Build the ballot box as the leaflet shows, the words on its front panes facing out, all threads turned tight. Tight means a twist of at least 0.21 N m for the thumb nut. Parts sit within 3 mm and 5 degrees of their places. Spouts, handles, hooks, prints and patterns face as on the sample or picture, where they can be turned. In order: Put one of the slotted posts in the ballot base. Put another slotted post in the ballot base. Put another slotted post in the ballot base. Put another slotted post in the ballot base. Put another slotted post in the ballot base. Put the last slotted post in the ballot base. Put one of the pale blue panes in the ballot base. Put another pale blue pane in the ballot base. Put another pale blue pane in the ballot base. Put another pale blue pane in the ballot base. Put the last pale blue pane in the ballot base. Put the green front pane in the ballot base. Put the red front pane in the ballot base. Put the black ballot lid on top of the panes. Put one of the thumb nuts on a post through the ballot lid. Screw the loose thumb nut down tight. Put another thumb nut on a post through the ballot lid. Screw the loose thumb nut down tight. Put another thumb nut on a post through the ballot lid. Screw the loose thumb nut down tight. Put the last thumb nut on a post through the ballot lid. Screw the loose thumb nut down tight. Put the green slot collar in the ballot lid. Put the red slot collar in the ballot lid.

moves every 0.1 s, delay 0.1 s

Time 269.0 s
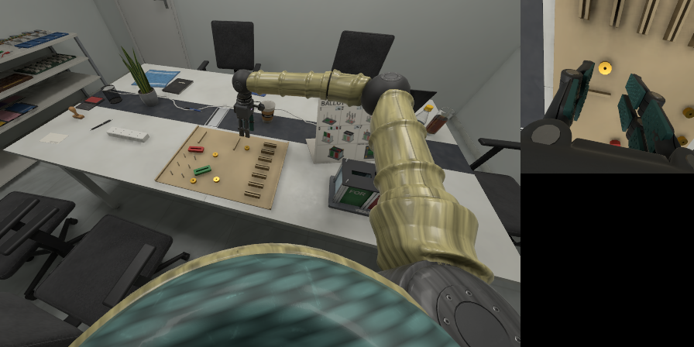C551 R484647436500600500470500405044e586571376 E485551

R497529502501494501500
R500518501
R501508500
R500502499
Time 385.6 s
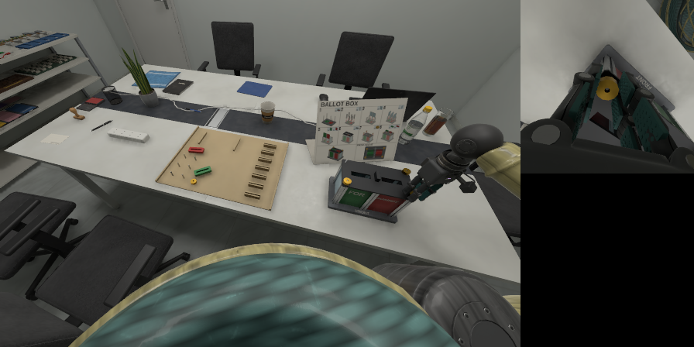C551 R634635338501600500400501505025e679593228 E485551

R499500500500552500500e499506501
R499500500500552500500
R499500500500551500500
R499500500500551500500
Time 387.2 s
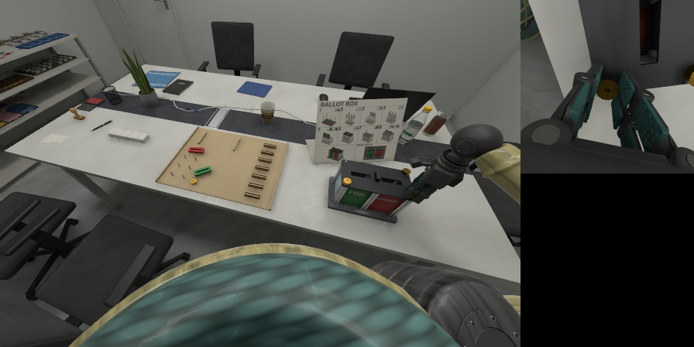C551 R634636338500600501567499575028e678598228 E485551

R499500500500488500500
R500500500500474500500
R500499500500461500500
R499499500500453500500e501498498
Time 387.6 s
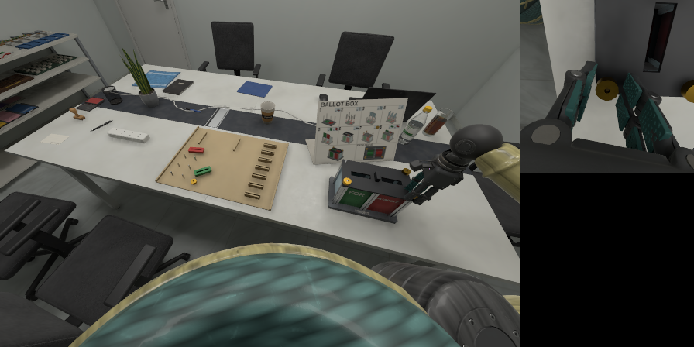C551 R634636338500600500536499593038e679597228 E485551

R499500500500450500500
R499500500500449500500
R499499500500449500500e501498498
R500499499500449500500
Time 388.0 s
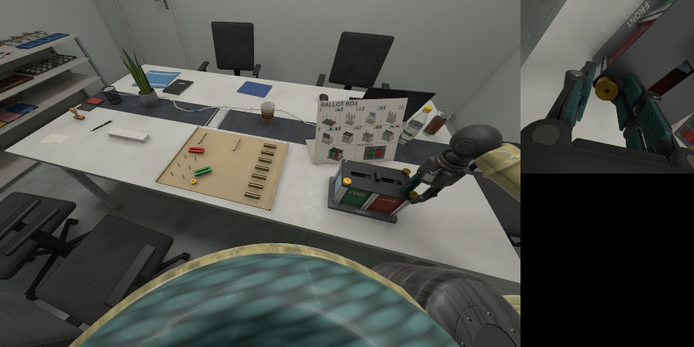C551 R634636338500600501461500592038e679596228 E485551

R500499499500449500500
R499500500500448500500
R499500500500449500500e500499501
R500500500500449500500
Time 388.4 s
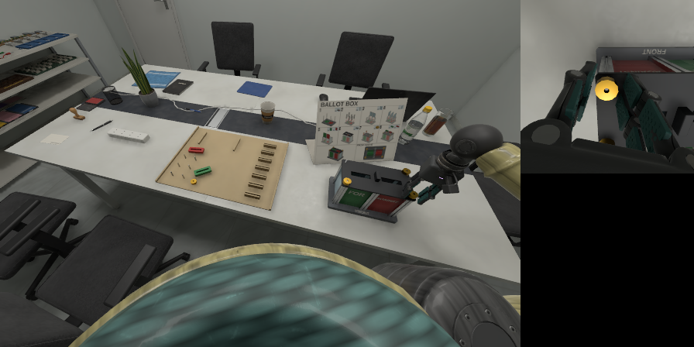C551 R634636338500600500408500538038e679594228 E485551

R500499500500449500500
R499499500500449499500
R499500500501449500500
R500500500500448500500e500499500
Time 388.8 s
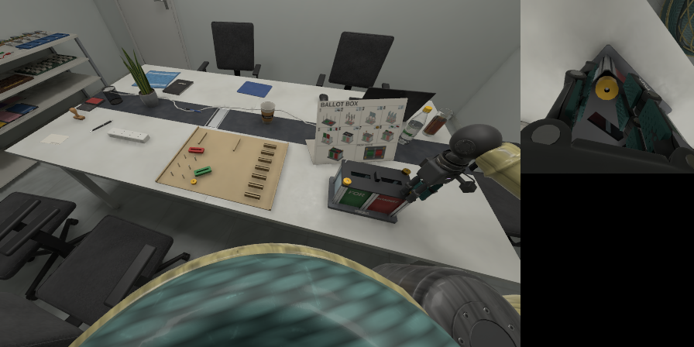C551 R634636338500600501407501462038e679592228 E485551

R500499499500448500500
R499499500500449500500
R499500500500449500500
R499500500500449500500e501499498
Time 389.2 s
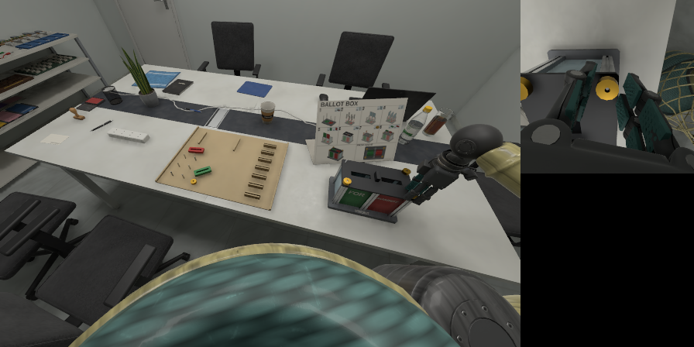C551 R634636338500600500461500408038e679591228 E485551

R500499499500449500500
R500499499500449500500
R499500500500449500500
R499500500501449500500
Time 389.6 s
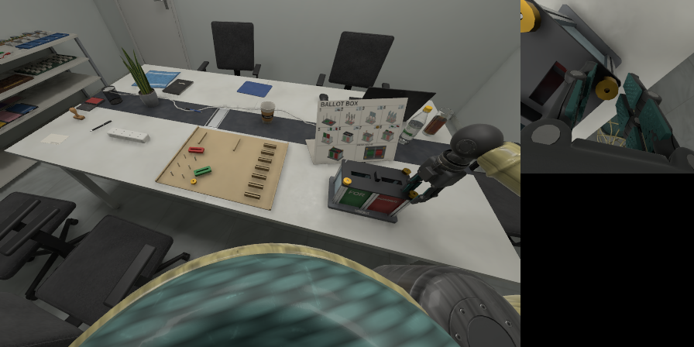C551 R634636338500600500537500407038e680589228 E485551

R499499500501449500500e499500500
R500499500500449500500
R500500500500449500500
R499500500500450500500
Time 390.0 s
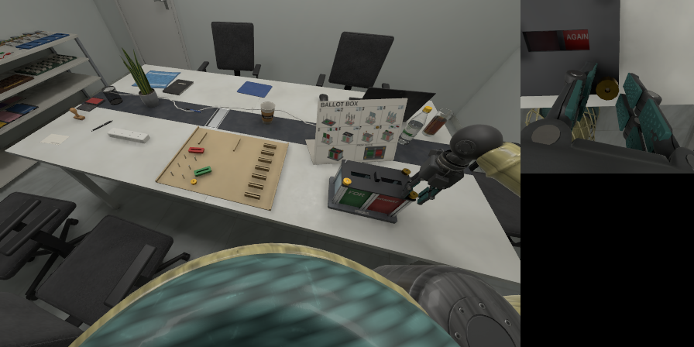C551 R634636338500600501592500460038e680589227 E485551

R499499499500458499500
R499499500500469499462e501501499
R499500500500484500500
R500500500
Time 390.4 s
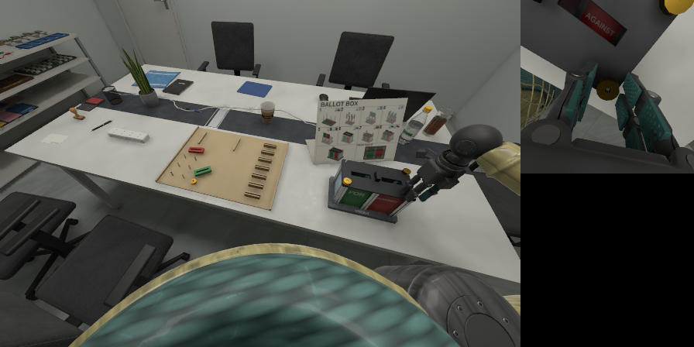C551 R634635338501600501600499506025e680588227 E485551

R499499500500501500500
R499499500500504500500
R499499500500512500500
R499499500500522500500
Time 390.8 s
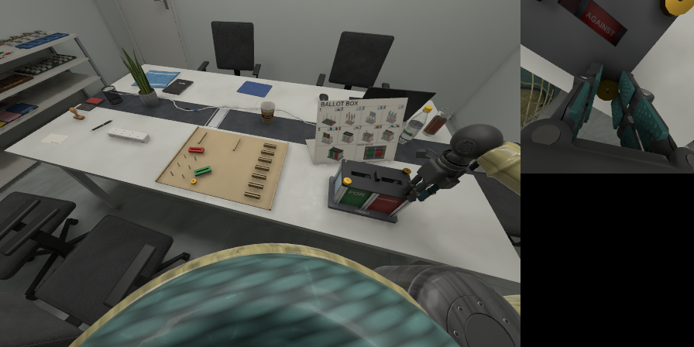C551 R634636338501600501600499498024e680588227 E485551

R499499500500535500500
R499499500500546500500
R499499500500550500500e500505499
R499499500500551500500
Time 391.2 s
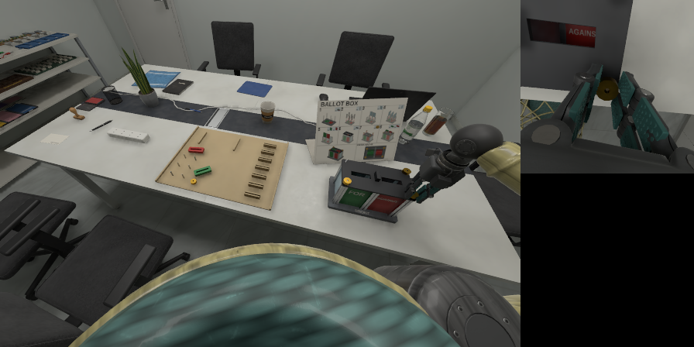C551 R634636338501600501579500439024e680589227 E485551

R499499500500552500500
R499499500500552500500
R499499500500551500500e500504499
R499499500500551500500
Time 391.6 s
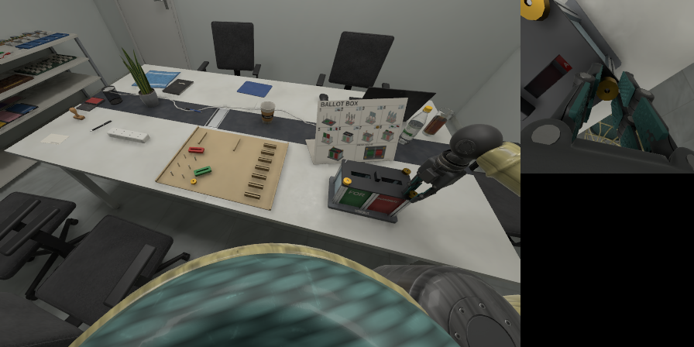C551 R634636338501600500514500401024e679590227 E485551

R499499500500552500500
R499499500501551500500e499505499
R499499500500551500500
R499499500500552500500
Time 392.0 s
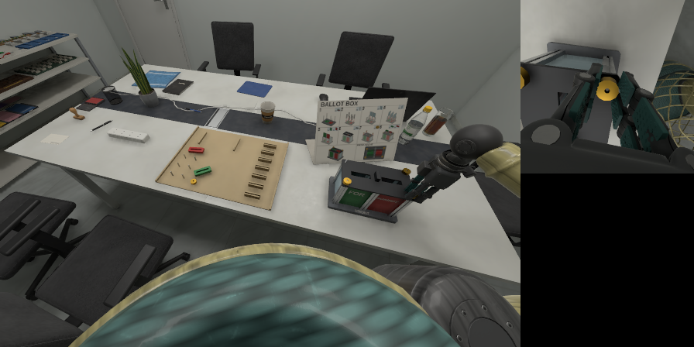C551 R634636338500600500448500415024e679591227 E485551

R499499500500552500500e499506501
R499499500500551500500
R499499500500551500500
R499499500500552500500
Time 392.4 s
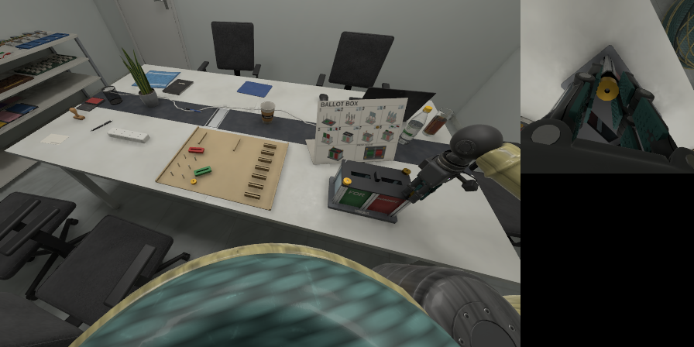C551 R634636338500600500401500486024e679593228 E485551

R499499500500552500500e499505501
R499499500500551500500
R499500500500551500500
R499500500500551500500
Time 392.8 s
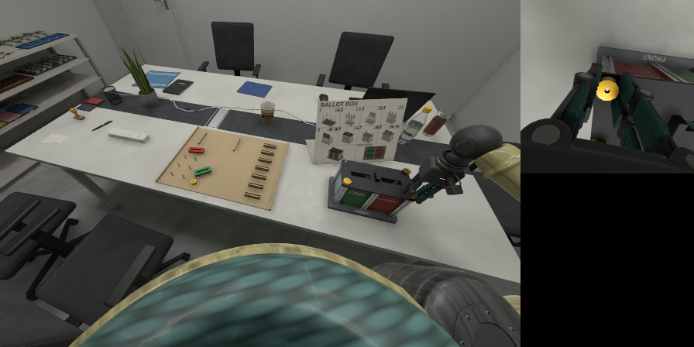C551 R634636338500600501420500560024e679595228 E485551

R499500500500551500500e499505502
R499500500500552500500
R499500500500552500500
R499500500500551500500e499504501
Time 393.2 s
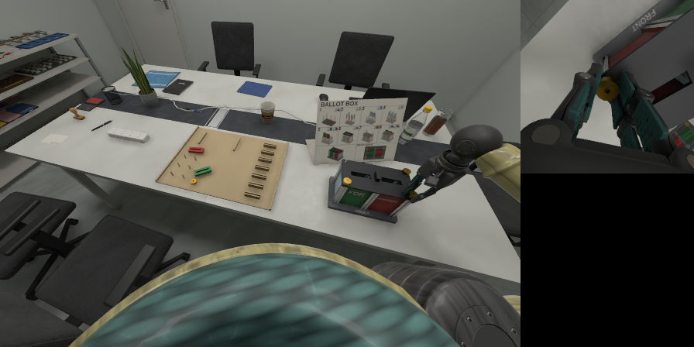C551 R634636338500600501485499599024e679596228 E485551

R499500500500551500500
R499500500500549500500
R499499500500541500500e499506502
R499499500500531500500
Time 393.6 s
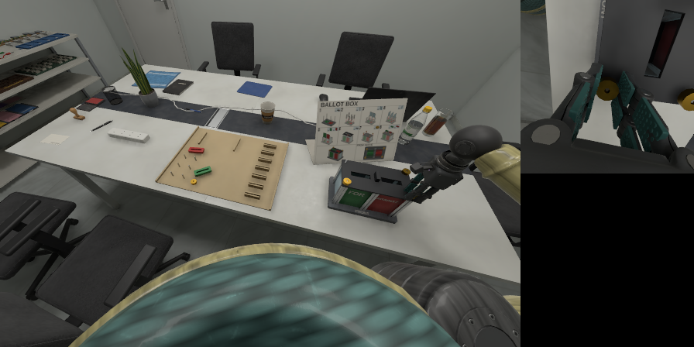C551 R634636338500600501554499584024e678598228 E485551

R499499500500517500500
hold
hold
R499499500500501500514
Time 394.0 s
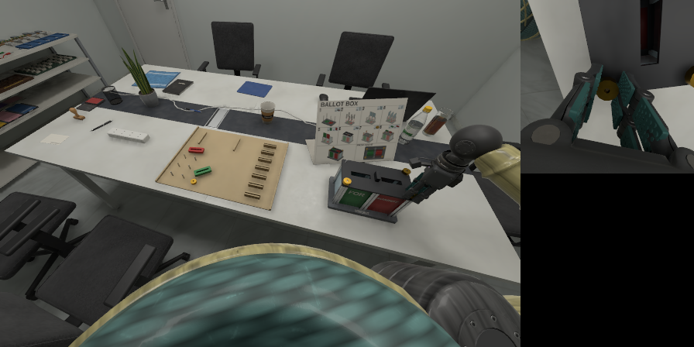C551 R634636338500600501566499575024e678599228 E485551

R499499500500500500500
R499499500500489500500
R500500500500474500500
R500500500500461500500
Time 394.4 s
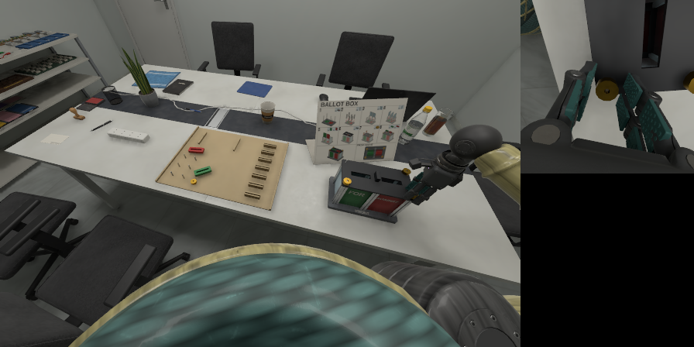C551 R634636338500600501551499586038e678598228 E485551

R499499500500453500500
R499499500500450500500e500499501
R499500499500449500500
R500500499500449500500
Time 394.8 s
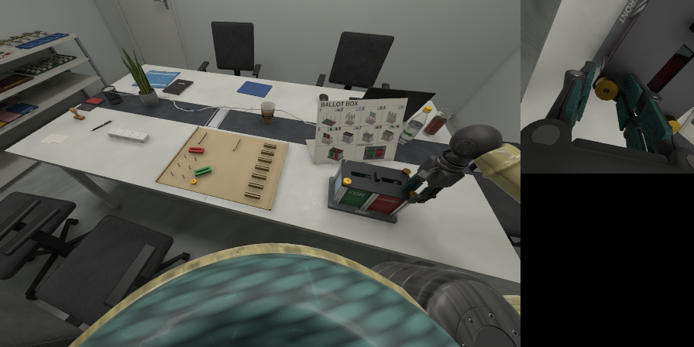C551 R634636338500600501480499598038e679597228 E485551

R500500500500449500500
R499499500500449500500
R499499500500449500500e501498499
R500500500500449499500
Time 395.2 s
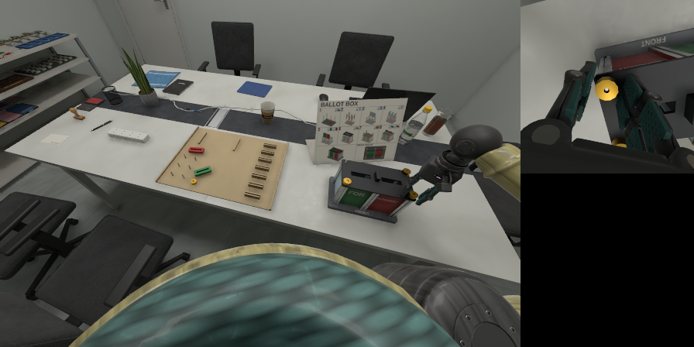C551 R634636338500600500417500555038e679594228 E485551

R500500500500449499500
R499499500500448500500
R499499499500449500500e500499498
R500500499500449500500
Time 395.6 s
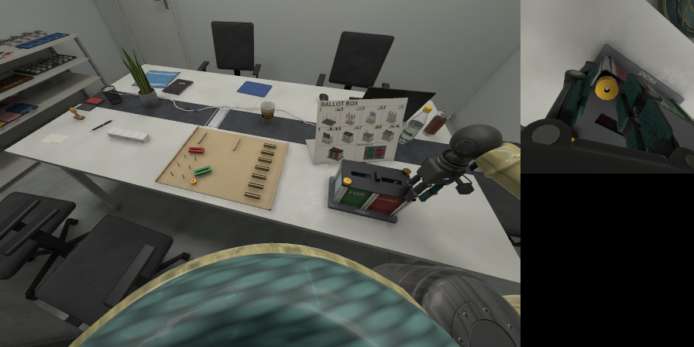C551 R634636338501600501402501480038e679593228 E485551

R500500500500449500500
R499499500500449500500
R499499500500449500500e500499501
R499499500500449500500
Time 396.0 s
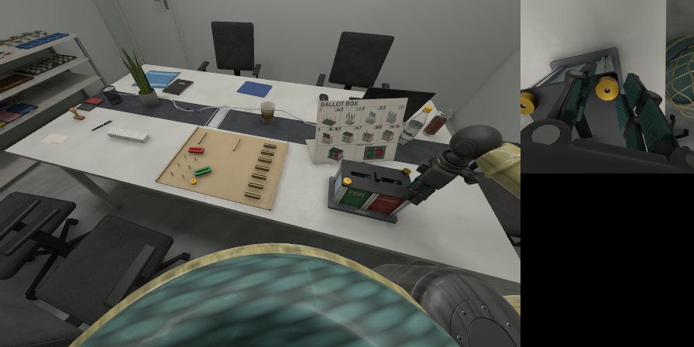C551 R634636338500600500444501417038e679591228 E485551

R500500500500449500500
R500500500500449500500
R499500499500449500500e500499499
R499499499501449500500
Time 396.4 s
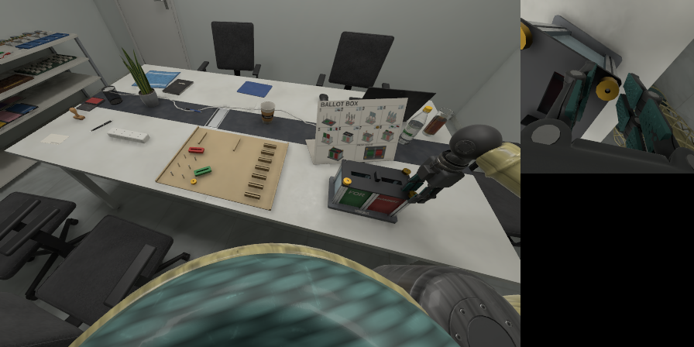C551 R634636338500600500518500402038e680590228 E485551

R500499500501449500500
R500500500500449500500
R499500500500448499500e500498502
R499499500500449499500
